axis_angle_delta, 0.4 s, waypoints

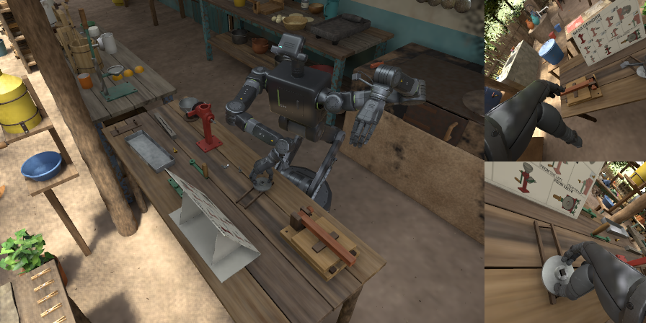R 480 98 35, 0 0 -100, 71 -71 1, 48, tips 15 15 124, 23 78 125, 6 78 125, -10 40 66, -21 39 59. L 352 455 397, 0 0 -100, -100 0 0, 96, tips 15 12 123, 21 -106 124, 4 -106 125, -13 -107 122, -28 -104 102. Base. Camera 1367 759 1171, -56 -49 -67, -63 78 -5

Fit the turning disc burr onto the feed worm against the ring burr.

right position: 0.0 0.0 -0.1; rotation: -0.79 -0.62 0.00 0.1; gripper: 3.7; thumb: 0.0 0.5 0.0; index: 0.0 -0.6 0.0; middle: 0.0 -0.6 0.0; ring: 0.0 0.1 0.0; little: 0.0 0.0 0.0
left position: 0.0 0.0 0.0; thumb: 0.0 0.0 0.0
